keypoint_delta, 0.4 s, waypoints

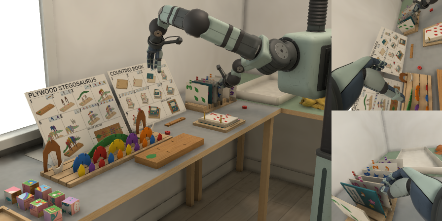R 266 562 2271, -67 50 55, 63 -2 78, 0, tips 12 34 104, 19 45 105, 5 44 105, -8 34 50. L -38 369 1777, 0 100 -1, 22 -1 -98, 81, tips 13 10 103, 18 -89 104, 3 -89 105, -11 -90 102. Base. Camera 694, 0 30 96, 100 0 0

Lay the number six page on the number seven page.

R500459501500500499500500499t502514494i499494498m500492496r500501498 L500500500500500500500500500 B500500500
